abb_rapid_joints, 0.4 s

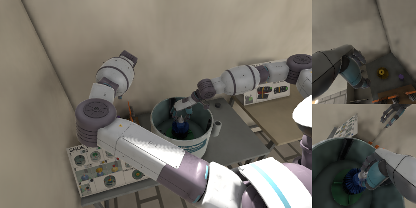R joints 122 25 -104 107 77 -42 21, 652 152 238, 2 0 -100, 39 92 1, 29, tips 21 32 153, 34 82 154, 9 82 154. L joints 138 51 -115 80 73 -105 118, 798 527 375, -2 0 -100, 11 -99 0, 62, tips 22 -16 154, 34 -99 155, 9 -99 155. Torso joints 445. Base. Camera -14 474 1021, 72 -18 -67, -27 -96 -3
T_ROB_R: MoveAbsJ [121.8,25.0,-104.2,106.5,77.3,-41.6,20.6], vmax, fine, tool0;
T_ROB_R: g_MoveTo 29.4;
T_ROB_R: Set_thumb [21.4,32.0,153.0];
T_ROB_R: Set_index [33.9,81.9,154.5];
T_ROB_R: Set_middle [8.6,81.7,154.1];
T_ROB_L: MoveAbsJ [137.7,51.0,-114.5,79.5,72.7,-104.8,118.2], vmax, fine, tool0;
T_ROB_L: g_MoveTo 62.2;
T_ROB_L: Set_thumb [21.5,-16.5,153.5];
T_ROB_L: Set_index [33.8,-99.2,154.6];
T_ROB_L: Set_middle [8.8,-99.0,154.5];
Set_torso [444.6];
Set_base [0.0,0.0,0.0];

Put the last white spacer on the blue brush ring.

T_ROB_R: MoveAbsJ [126.4,27.2,-100.3,104.4,88.5,-45.7,12.3], vmax, fine, tool0;
T_ROB_R: g_MoveTo 51.7;
T_ROB_R: Set_thumb [21.3,21.0,153.0];
T_ROB_R: Set_index [33.8,95.0,154.5];
T_ROB_R: Set_middle [8.7,94.9,154.1];
T_ROB_L: MoveAbsJ [131.4,50.5,-116.5,70.9,72.2,-98.8,120.5], vmax, fine, tool0;
T_ROB_L: g_MoveTo 61.9;
T_ROB_L: Set_thumb [21.6,-17.3,153.5];
T_ROB_L: Set_index [33.8,-98.9,154.7];
T_ROB_L: Set_middle [8.8,-98.9,154.5];
Set_base [-0.1,-0.3,0.0];
